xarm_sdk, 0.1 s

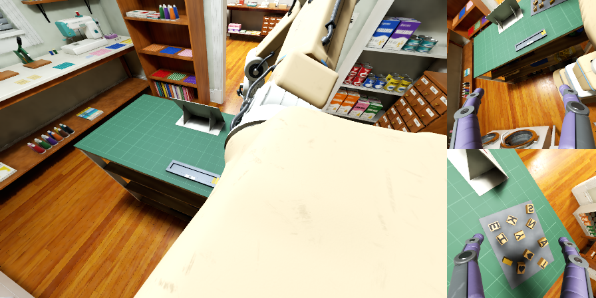R 125 -662 1039, 6 -41 -91, -64 -71 28, 126, tips 0 -74 146, 0 74 147. L 288 45 1252, 25 -58 -77, -88 19 -43, 126, tips 0 75 146, 0 -74 147. Base. Head -70 50. Camera 40 -75 1504, 22 -60 -77, -94 -34 0
right.set_servo_cartesian([124.8, -661.6, 1038.9, 163.1, -17.8, -36.6])
right.set_gripper_position(850)
right.move_thumb(0.0, -74.4, 146.1)
right.move_index(0.0, 73.7, 146.7)
left.set_servo_cartesian([288.1, 44.7, 1251.6, -150.7, -27.7, -116.7])
left.set_gripper_position(850)
left.move_thumb(0.0, 74.6, 146.0)
left.move_index(0.0, -74.1, 146.5)
base.move(0.0, 0.0, 0.0)
head.move(-70.0, 50.0)

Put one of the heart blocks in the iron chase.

right.set_servo_cartesian([115.0, -636.3, 1007.4, 156.8, -14.0, -24.9])
right.move_index(0.0, 73.6, 146.8)
left.set_servo_cartesian([288.3, 44.3, 1251.6, -150.6, -27.8, -116.8])
